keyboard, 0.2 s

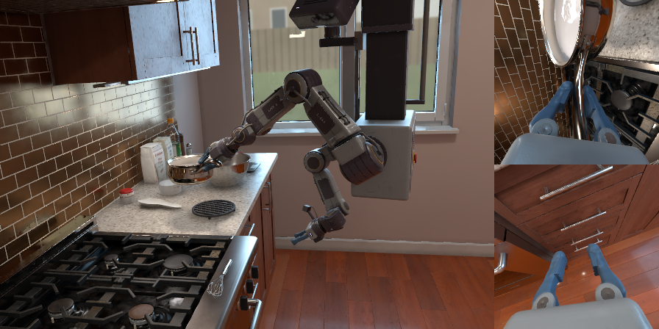R 152 724 1502, -78 54 31, 36 -1 93, 32. L -164 364 1354, -78 56 28, 45 81 -37, 12. Base. Camera 1548, -2 27 96, 100 6 0

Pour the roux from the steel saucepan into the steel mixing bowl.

L> x12 B 21 -56 -3.4
